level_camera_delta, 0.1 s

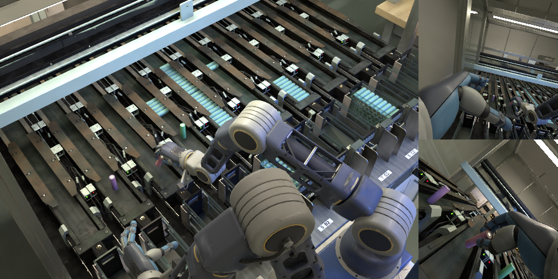R -178 1183 948, -45 82 36, -64 -58 50, 11, tips 13 27 104, 20 50 105, 5 52 105, -8 34 48. L -137 884 496, 31 41 86, 91 13 -39, 81, tips 13 10 103, 18 -89 104, 3 -89 105, -11 -90 102. Camera 1260, -1 75 66, 100 2 0

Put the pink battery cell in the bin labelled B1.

R520457492498502498489t501511496i499494498m499494498r500500500 L500500500
